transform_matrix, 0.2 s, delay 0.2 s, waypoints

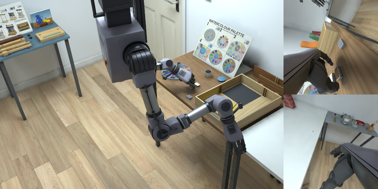R 439 -401 128, 25 23 -94, -2 -97 -24, 96, tips 15 -12 123, 26 105 124, 5 106 125, -16 106 122, -40 102 103. L 466 235 33, 57 15 -81, -40 91 -11, 34, tips 15 -13 124, 23 -80 126, 5 -44 74, -11 -40 66, -27 -38 59. Base. Camera -222 -1359 1307, 17 77 -61, 96 -28 -8
right matrix: 0.968 -0.015 0.252 0.439 -0.075 -0.971 0.229 -0.401 0.241 -0.240 -0.940 0.128; gripper: 0.096; thumb: 0.015 -0.012 0.123; index: 0.026 0.105 0.124; middle: 0.005 0.106 0.125; ring: -0.016 0.106 0.122; little: -0.040 0.102 0.103
left matrix: -0.718 -0.397 0.571 0.466 -0.386 0.911 0.148 0.235 -0.579 -0.114 -0.808 0.033; gripper: 0.034; thumb: 0.015 -0.013 0.124; index: 0.023 -0.080 0.126; middle: 0.005 -0.044 0.074; ring: -0.011 -0.040 0.066; little: -0.027 -0.038 0.059
base: 0.000 0.000 0.000

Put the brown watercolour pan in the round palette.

right matrix: 0.968 -0.015 0.252 0.439 -0.075 -0.971 0.229 -0.401 0.241 -0.241 -0.940 0.129
left matrix: -0.719 -0.398 0.570 0.467 -0.387 0.910 0.147 0.235 -0.577 -0.115 -0.808 0.028; gripper: 0.033; thumb: 0.015 -0.014 0.124; index: 0.023 -0.078 0.126; ring: -0.012 -0.040 0.065; little: -0.027 -0.038 0.058
